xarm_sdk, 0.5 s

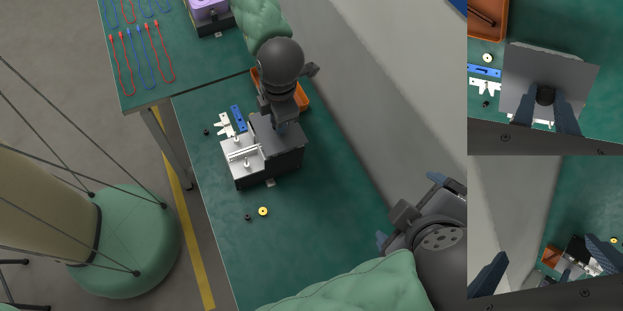R 898 -268 329, 22 56 -80, -61 -56 -56, 110. L 733 10 175, 0 0 -100, 27 -96 0, 25. Base. Camera 666 -415 836, -6 47 -88, 99 -6 -10
right.set_servo_cartesian([897.8, -268.4, 329.4, -145.2, 12.7, -38.7])
right.set_gripper_position(850)
left.set_servo_cartesian([732.6, 9.7, 174.8, 180.0, -0.2, 15.9])
left.set_gripper_position(190)
base.move(0.0, 0.0, 0.0)

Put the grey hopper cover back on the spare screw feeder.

right.set_servo_cartesian([898.2, -268.9, 329.0, -145.2, 12.7, -38.7])
left.set_servo_cartesian([728.8, 15.6, 157.0, 180.1, -0.1, 15.9])
left.set_gripper_position(0)
base.move(0.0, 0.1, 0.0)
